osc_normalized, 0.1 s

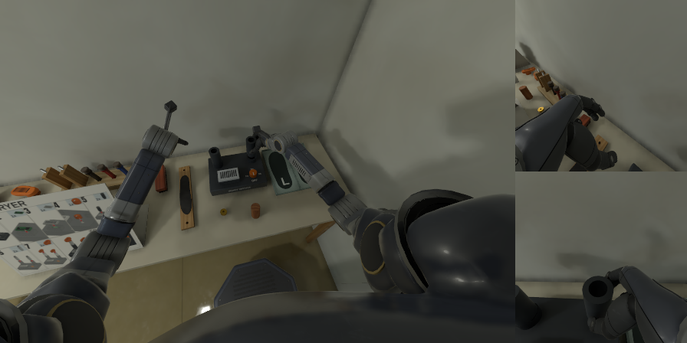R 638 -114 141, 16 55 -82, 96 -29 0, 41, tips 15 18 124, 24 74 125, 6 74 125, -10 42 56, -22 42 51. L 632 184 259, 49 -30 -82, -52 -85 0, 63, tips 15 -8 124, 24 -85 126, 6 -86 125, -10 -40 66, -21 -39 60. Base. Camera 103 -16 744, 54 -13 -83, -23 -97 0

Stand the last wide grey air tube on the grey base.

[0.001, 0.000, -0.008, -0.006, 0.002, 0.000, 0.44, 0.000, 0.000, 0.000, 0.000, 0.000, 0.000, 0.000, 0.000, 0.000, 0.000, 0.000, 0.000, 0.000, 0.000, 0.000, 0.000, 0.000, 0.000, 0.000, 0.000, 0.000, -0.31, 0.000, 0.000, 0.000, 0.000, 0.000, 0.000, 0.000, 0.000, 0.000, 0.000, 0.000, 0.000, 0.000, 0.000, 0.000, 0.000, 0.000, 0.000]
